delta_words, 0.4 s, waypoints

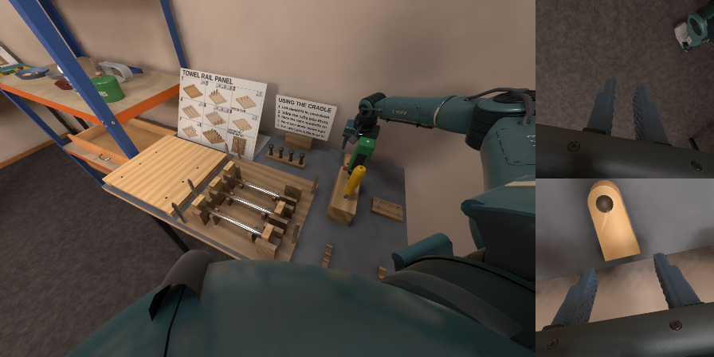R 348 463 587, 12 97 23, -90 1 44, 60. L -481 361 21, 0 100 -1, 90 0 -43, 20. Base. Head -20 48. Camera 527, 0 74 67, 100 0 0

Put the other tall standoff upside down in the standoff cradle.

R right 3 down 48 near 3 ccw 1 L right 0 B500500500
